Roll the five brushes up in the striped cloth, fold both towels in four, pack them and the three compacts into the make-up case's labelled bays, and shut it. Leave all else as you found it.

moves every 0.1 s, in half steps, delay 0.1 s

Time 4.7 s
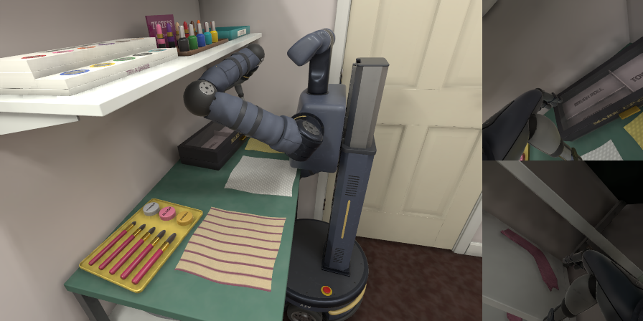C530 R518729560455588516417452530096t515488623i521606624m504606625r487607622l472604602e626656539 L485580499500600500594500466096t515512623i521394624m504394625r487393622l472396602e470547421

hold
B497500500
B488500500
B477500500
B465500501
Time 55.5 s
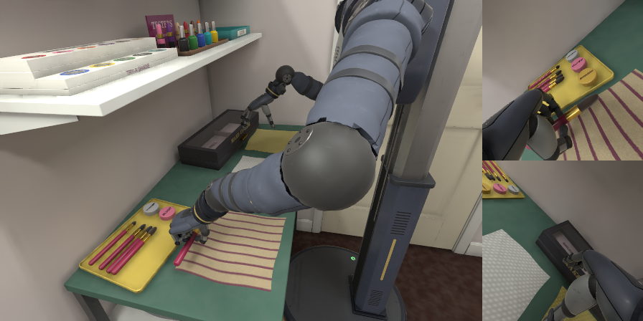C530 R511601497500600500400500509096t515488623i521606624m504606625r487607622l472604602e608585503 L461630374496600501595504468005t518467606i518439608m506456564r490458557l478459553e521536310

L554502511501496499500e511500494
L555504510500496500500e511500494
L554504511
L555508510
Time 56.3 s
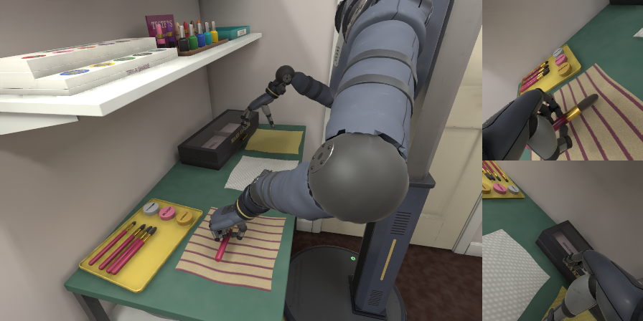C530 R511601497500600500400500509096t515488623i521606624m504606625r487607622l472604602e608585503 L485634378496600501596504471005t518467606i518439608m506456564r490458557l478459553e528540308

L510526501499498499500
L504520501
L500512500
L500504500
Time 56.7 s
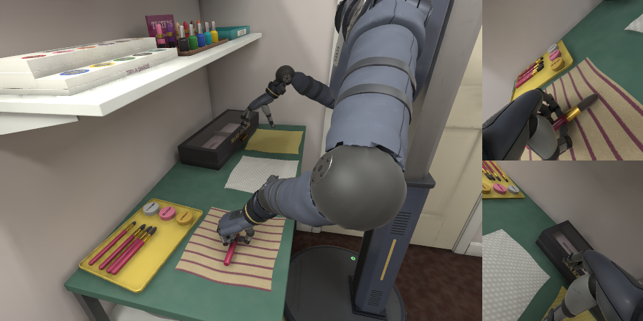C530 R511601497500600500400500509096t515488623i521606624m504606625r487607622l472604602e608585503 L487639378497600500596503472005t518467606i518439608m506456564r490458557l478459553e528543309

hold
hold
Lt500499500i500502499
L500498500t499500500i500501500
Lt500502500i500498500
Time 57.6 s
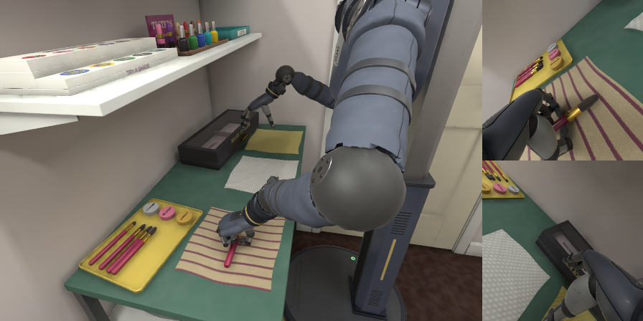C530 R511601497500600500400500509096t515488623i521606624m504606625r487607622l472604602e608585503 L487639379497600500596503472010t517471607i518436608m506456564r490458557l478459553e528543309

L499480499m500501507r500500504l500501502
L496464499m500501507r500500504l501502504
L486462497m500500505r500500503
L472466497501502501500i500500499l500500502
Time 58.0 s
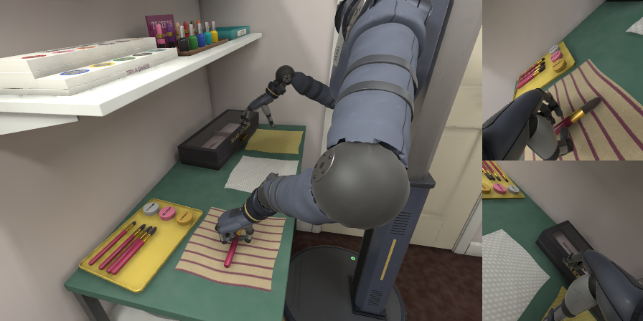C530 R511601497500600500400500509096t515488623i521606624m504606625r487607622l472604602e608585503 L487634378497600500596503472011t517471607i517434608m506457572r490458562l478460556e528539307

L448472493501504501500r500500502l500500502
L429480489501506501500m500500501e479480502
L415486486500506503500e473486507
L411490488501504504500r500501501l501500502e476494510
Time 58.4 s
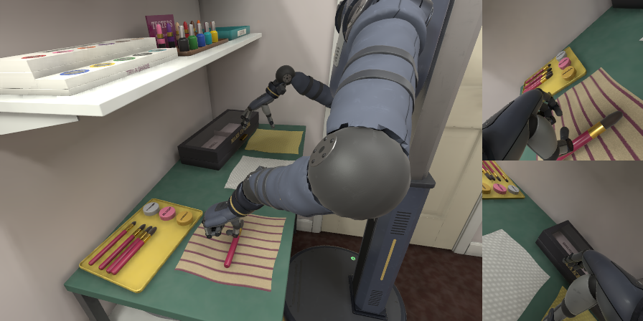C530 R511601497500600500400500509096t515488623i521606624m504606625r487607622l472604602e608585503 L477629377496600501595505469011t517471607i517434608m506457574r490458564l478461558e526536307

L412492492501504504500e475500514
L418496495501506504500r500501501e472502517
L422498496501506504500r500501501
L425500496501504504500
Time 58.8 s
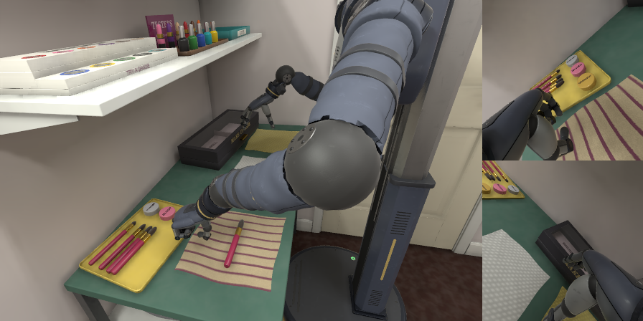C530 R511601497500600500400500509096t515488623i521606624m504606625r487607622l472604602e608585503 L458628375493600502594507466011t517471607i517434608m506457574r490459565l479461560e520535310

L426500498501502504500
L426502498501502504500
L425502499501504504500
L425502502503504506500
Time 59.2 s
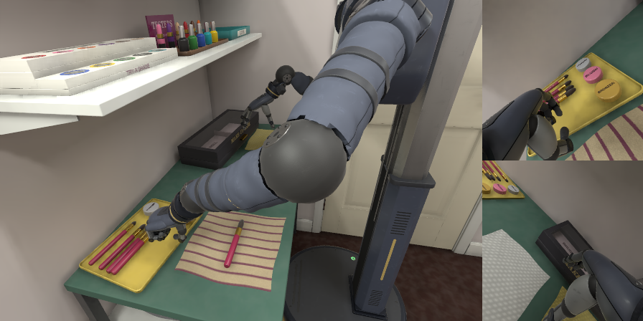C530 R511601497500600500400500509096t515488623i521606624m504606625r487607622l472604602e608585503 L440628375490599504592510463011t517471607i517434608m506457574r490460566l479461560e512537317

L424506503501504507500
L426508503501504507500
L432508503
L442508505501502504500
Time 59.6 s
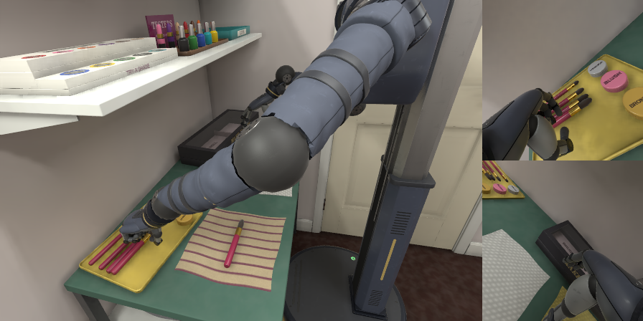C530 R511601497500600500400500509096t515488623i521606624m504606625r487607622l472604602e608585503 L426630375487599506591514461011t517471607i517434608m506457574r490460566l479461560e505538323

L456506504501502504500
L470504502501500504500
L483502500
hold
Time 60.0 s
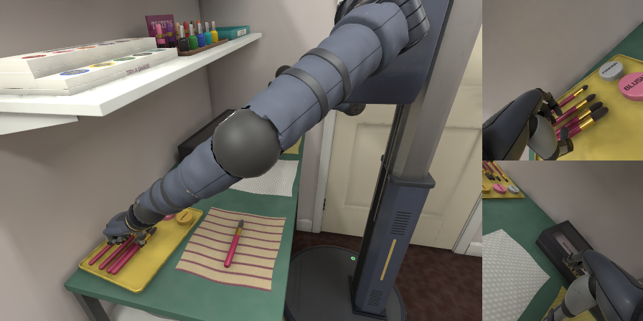C530 R511601497500600500400500509096t515488623i521606624m504606625r487607622l472604602e608585503 L416631376484599507590517460011t517471607i517434608m506457574r490460566l479461560e499538331

hold
hold
L494500503501500501500
L487500504501500504500
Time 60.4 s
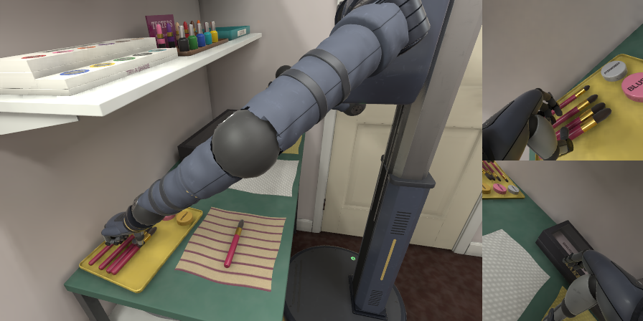C530 R511601497500600500400500509096t515488623i521606624m504606625r487607622l472604602e608585503 L415631376484598507590518460011t517471607i517434608m506457574r490460566l479461560e499539332

L482502507501498507500
L480504506503496508500
L486506503503498506500
L490506501501498504500
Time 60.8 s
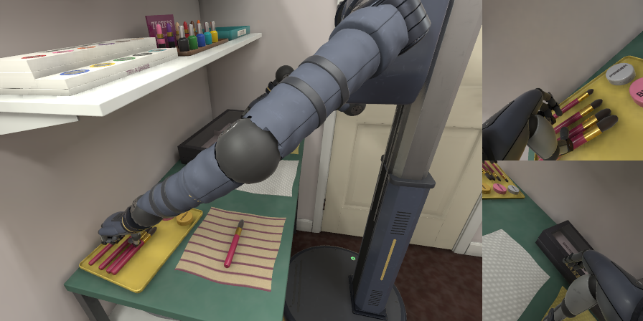C530 R511601497500600500400500509096t515488623i521606624m504606625r487607622l472604602e608585503 L411632377479597509590523462011t517471607i517434608m506457574r490460566l479461560e500544335

L494508503
L500512503
L500510500
L501508499
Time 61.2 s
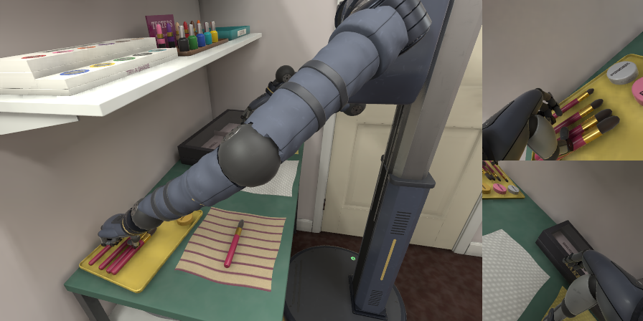C530 R511601497500600500400500509096t515488623i521606624m504606625r487607622l472604602e608585503 L410634378478597509590524462011t517471607i517434608m506457574r490460566l479461560e500546336

hold
L500502500
hold
hold
L503502497t500501500
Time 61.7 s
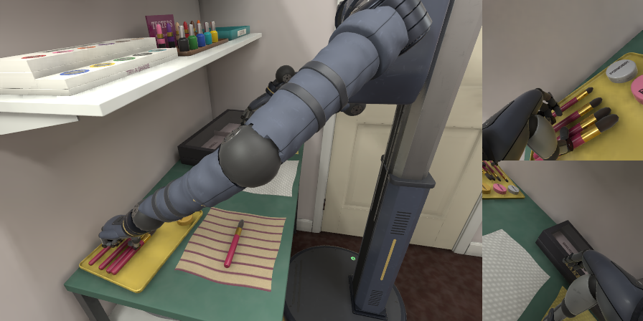C530 R511601497500600500400500509096t515488623i521606624m504606625r487607622l472604602e608585503 L410634378478597509590524462011t517471606i517434608m506457574r490460566l479461560e500547337

L506502497
L510502496
L514502494
L516502493
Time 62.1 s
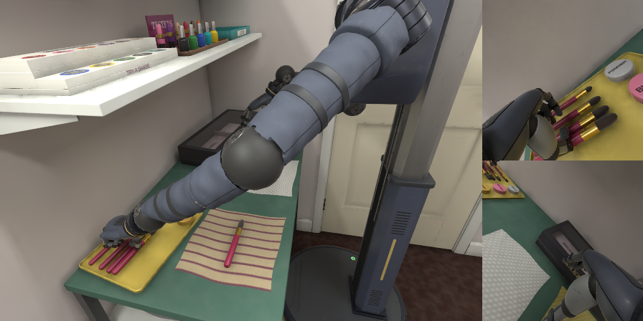C530 R511601497500600500400500509096t515488623i521606624m504606625r487607622l472604602e608585503 L412635377478597509590524463011t517471606i517434608m506457574r490460566l479461560e502547334

L514504494
L513504493
L514504491
L516504493t500502501
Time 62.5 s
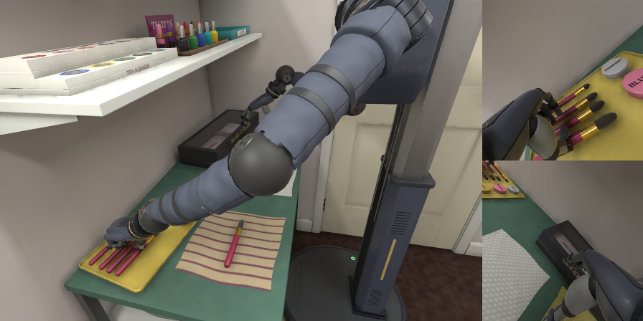C530 R511601497500600500400500509096t515488623i521606624m504606625r487607622l472604602e608585503 L415635376478597509590524462010t517471606i517434608m506457574r490460566l479461560e504548332

L514504494
L516504493
L514504491
L516504493t501503502
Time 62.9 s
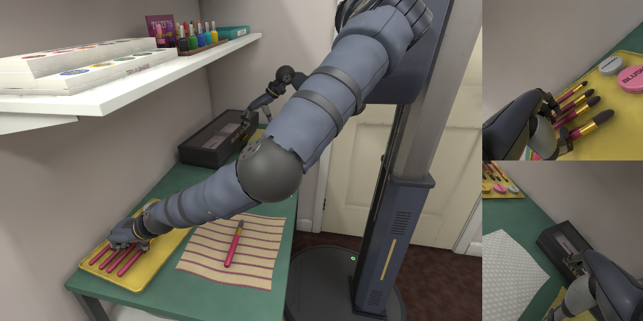C530 R511601497500600500400500509096t515488623i521606624m504606625r487607622l472604602e608585503 L418635374478597509590524462010t517471606i517434608m506457574r490460566l479461560e507549329

L514502494
L514502494500500497500
L514502494
L511500497499502496500
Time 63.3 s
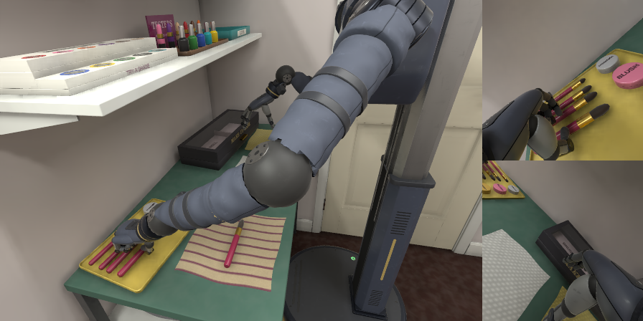C530 R511601497500600500400500509096t515488623i521606624m504606625r487607622l472604602e608585503 L421635373479597509590523463012t518472607i517434608m506457574r490460566l479461560e509549327

L508498497497502492500t499499499
L506494497497500492500
L506496497
L504500499
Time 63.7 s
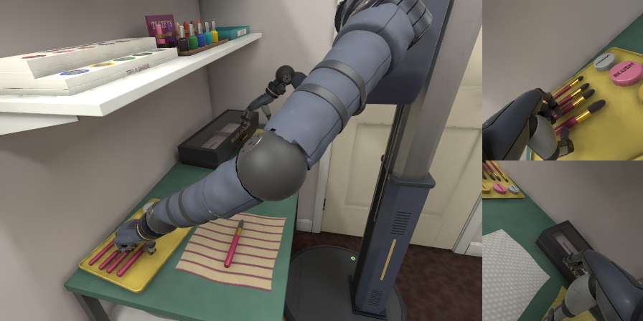C530 R511601497500600500400500509096t515488623i521606624m504606625r487607622l472604602e608585503 L423635372484598507591518462012t517472607i517434608m506457574r490460566l479461560e507545326

hold
hold
L500500500499500499500
hold
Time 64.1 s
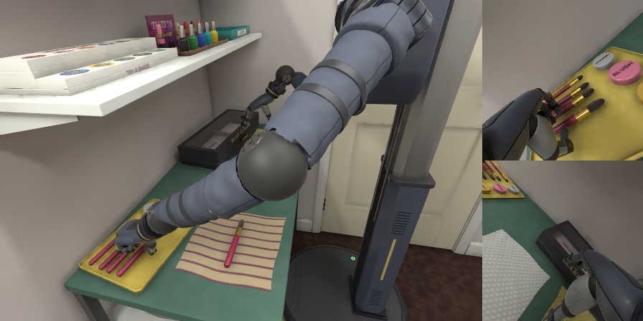C530 R511601497500600500400500509096t515488623i521606624m504606625r487607622l472604602e608585503 L423635372484598507591518462012t517472606i517434608m506457574r490460566l479461560e507544325

hold
L501500501
L504502501499500496500
L506506500499498493500e483482506
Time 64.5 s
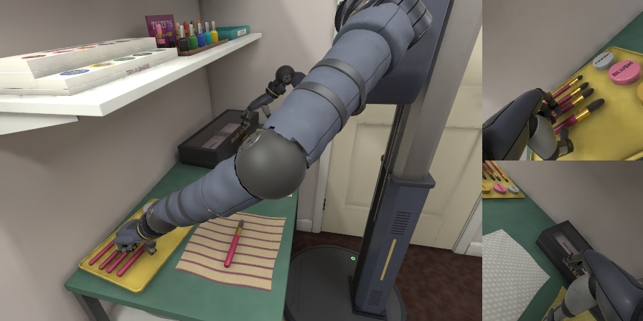C530 R511601497500600500400500509096t515488623i521606624m504606625r487607622l472604602e608585503 L423635372485599506591517462012t517472606i517434608m506457574r490460566l479461560e507544326

L504506501499498493500
L504508501497500494500
L503508500497500494500
L501508499497500494500
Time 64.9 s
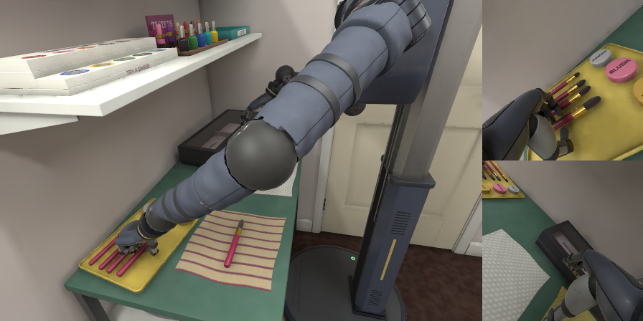C530 R511601497500600500400500509096t515488623i521606624m504606625r487607622l472604602e608585503 L424636372489599504592511462012t517472606i517434608m506457574r490460566l479461560e504541327

L500508500
L500508500499500496500
L503508500499500496500
L501506501499500496500
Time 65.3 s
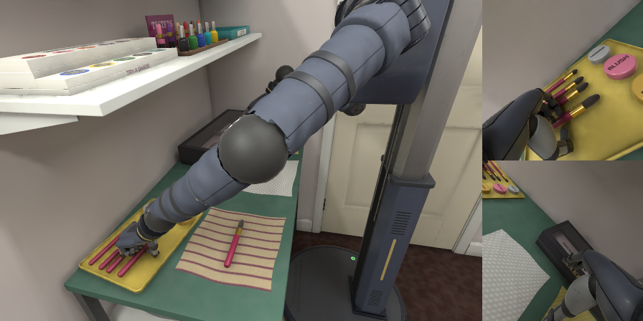C530 R511601497500600500400500509096t515488623i521606624m504606625r487607622l472604602e608585503 L425638372493600503592508462012t517472606i517434608m506457574r490460566l479461560e501540329

L504506499497500494500
L503502497497500494500
L503502497
L501502499499500499500
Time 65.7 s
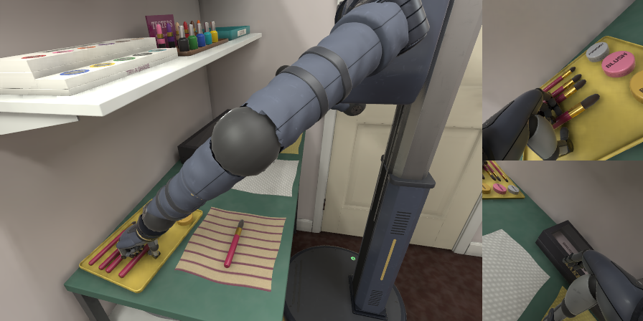C530 R511601497500600500400500509096t515488623i521606624m504606625r487607622l472604602e608585503 L425639372496600502592504462012t517472606i517434607m506457574r490460566l479461560e499537331

hold
L500500500
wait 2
Lt500496500i500505500
hold
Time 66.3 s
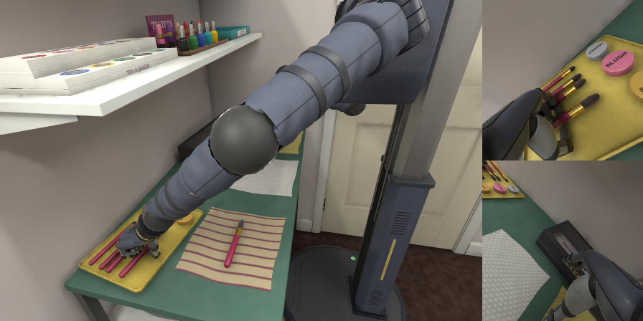C530 R511601497500600500400500509096t515488623i521606624m504606625r487607622l472604602e608585503 L425639372497600501592504462011t517472606i517434607m506457574r490460566l479461560e498537331

Lt500496500
Lt500497500i500505500
Lt500502500i500503500
L500502500t500501499i500502499l500500499
Lt501499499i501503498m500500497r500500497l500500497
hold
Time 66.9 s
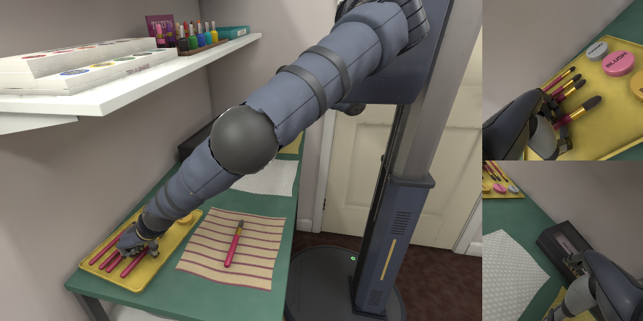C530 R511601497500600500400500509096t515488623i521606624m504606625r487607622l472604602e608585503 L425639372497600501592504462006t517470606i518440608m506457574r490460566l479461560e498537331

L500502500t501496499m500500497r500500497
L500504500i500504499m500500497r500500497l501499498
Lt500497499m500500497l501499498
Lm500500497r500500497l501499498
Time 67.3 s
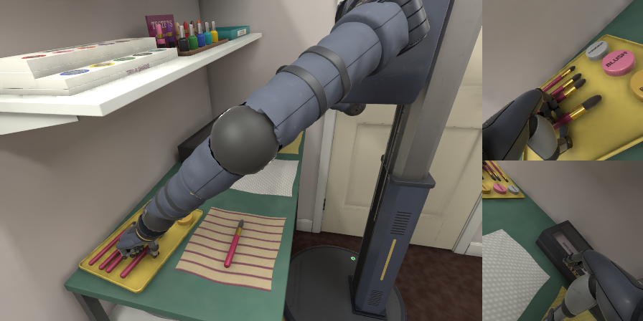C530 R511601497500600500400500509096t515488623i521606624m504606625r487607622l472604602e608585503 L425639372497600501592504462004t518467605i518440607m506457570r490460562l479460556e498537331

L500502500m500500497r500500497l500500498
hold
Lm500499498r500499498l500500498
hold
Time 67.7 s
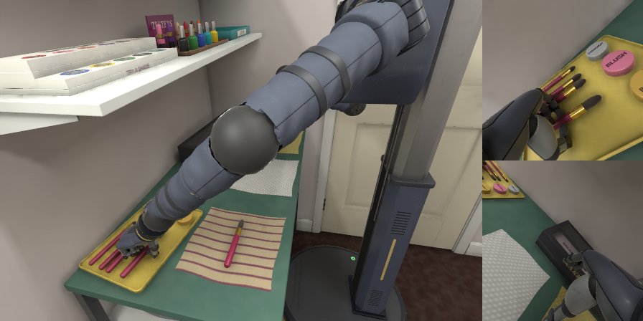C530 R511601497500600500400500509096t515488623i521606624m504606625r487607622l472604602e608585503 L425639372497600501592504462004t518467606i518440608m507457566r490460559l479460554e498537331

hold
L500500500
L500494500m500500499r500499499l500499499
L500488500
L500484500
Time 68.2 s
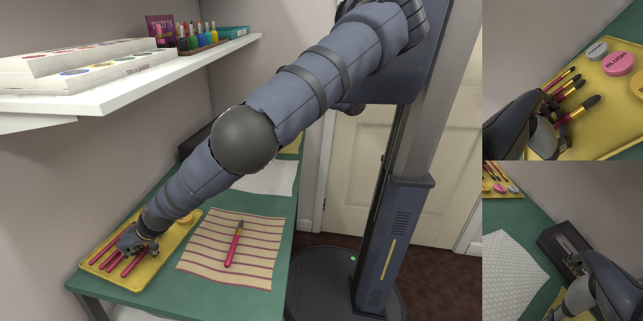C530 R511601497500600500400500509096t515488623i521606624m504606625r487607622l472604602e608585503 L425639372497600501592503462004t518467606i518440608m507456565r490458558l478459552e498537331

L500482500
L500482500
L500484500
L500488500
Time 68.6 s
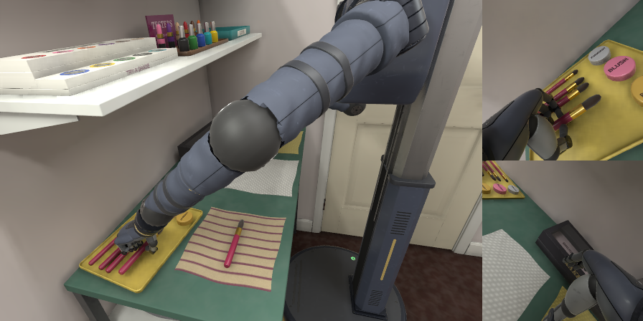C530 R511601497500600500400500509096t515488623i521606624m504606625r487607622l472604602e608585503 L425635372496600501592504462004t518467606i518440608m507456565r490458557l478459552e499535329

L500490500
L500492500
hold
hold
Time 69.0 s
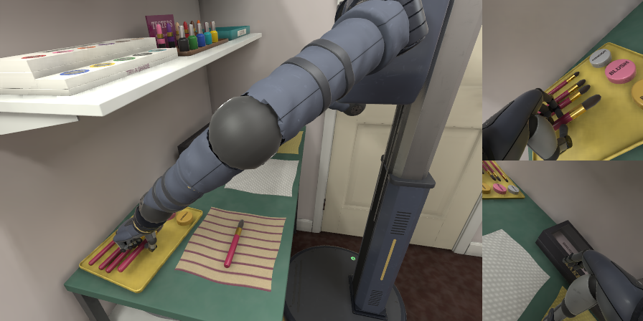C530 R511601497500600500400500509096t515488623i521606624m504606625r487607622l472604602e608585503 L425633372497600501592504462004t518467606i518440608m507456565r490458557l478459552e499533328

hold
L514494500501500501500
L530486501503498503500
L545480500503498506500
L555480501503498508500
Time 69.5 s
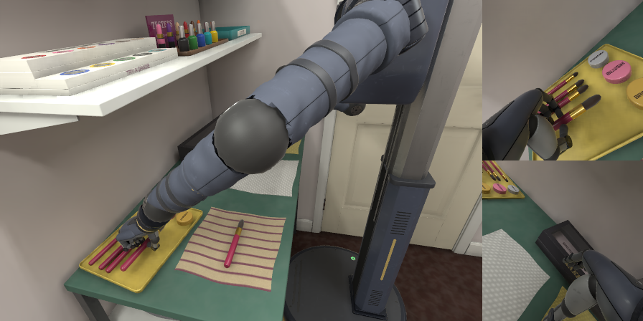C530 R511601497500600500400500509096t515488623i521606624m504606625r487607622l472604602e608585503 L429631372495600502593505463004t518467606i518440608m507456565r490458557l478459552e505534322

L561488504504498510500
L561496507503498508500
L561500507503498508500
L562500508504496507500
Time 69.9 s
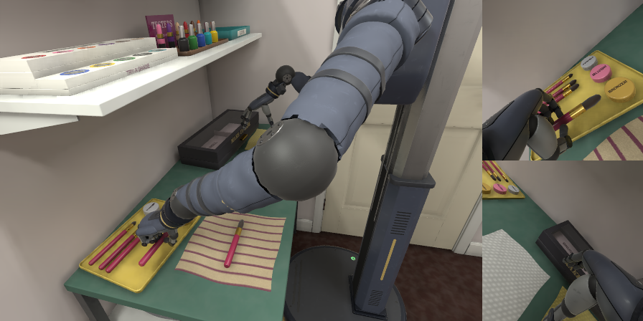C530 R511601497500600500400500509096t515488623i521606624m504606625r487607622l472604602e608585503 L442629373489599504592512464004t518467606i518440608m507456565r490458557l478459552e517538314

L565502508504496507500
L565500511503498508500e538506481
L565500511503498508500e534504483
L564500510503498508500e532504484
